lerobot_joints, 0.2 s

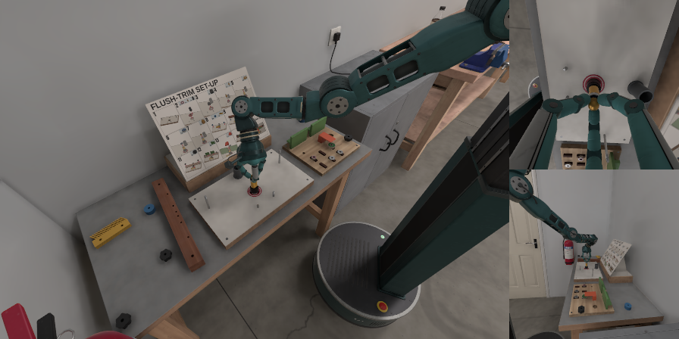R joints -11 47 40 37 -102 70, 565 159 99, 0 0 -100, 56 -83 0, 15, tips 0 -16 153, 13 8 152, -14 8 153. Torso joints 788. Base. Camera 340 663 709, 27 -63 -72, -94 -35 -5
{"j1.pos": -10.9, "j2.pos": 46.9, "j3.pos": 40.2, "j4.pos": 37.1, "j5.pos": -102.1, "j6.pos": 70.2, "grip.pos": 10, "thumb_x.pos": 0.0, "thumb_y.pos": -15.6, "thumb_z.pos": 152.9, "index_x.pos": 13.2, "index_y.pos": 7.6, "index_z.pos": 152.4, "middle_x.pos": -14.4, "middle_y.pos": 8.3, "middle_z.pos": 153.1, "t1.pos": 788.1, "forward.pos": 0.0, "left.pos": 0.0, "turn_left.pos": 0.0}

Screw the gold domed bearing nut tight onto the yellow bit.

{"j1.pos": -10.7, "j2.pos": 46.6, "j3.pos": 40.6, "j4.pos": 37.6, "j5.pos": -101.9, "j6.pos": 71.1, "grip.pos": 0, "thumb_x.pos": 0.0, "thumb_y.pos": -11.0, "thumb_z.pos": 150.4, "index_x.pos": 7.6, "index_y.pos": 4.6, "index_z.pos": 149.4, "middle_x.pos": -7.4, "middle_y.pos": 4.3, "middle_z.pos": 149.1, "t1.pos": 787.9, "forward.pos": -0.2, "left.pos": 0.0, "turn_left.pos": 0.0}
